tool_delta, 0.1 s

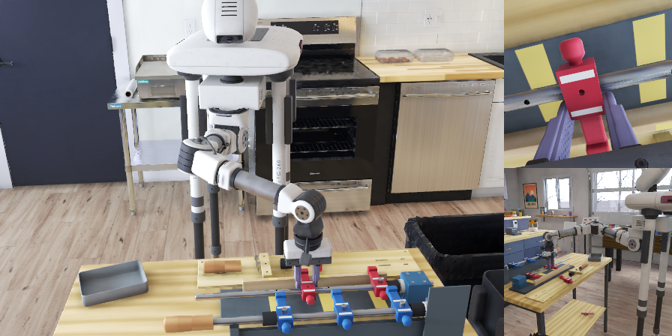R 125 790 1127, 0 100 5, -100 0 -7, 31. Base. Camera 1670, -1 39 92, 100 2 0

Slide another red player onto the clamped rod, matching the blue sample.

R501467500500502500490 B500500500
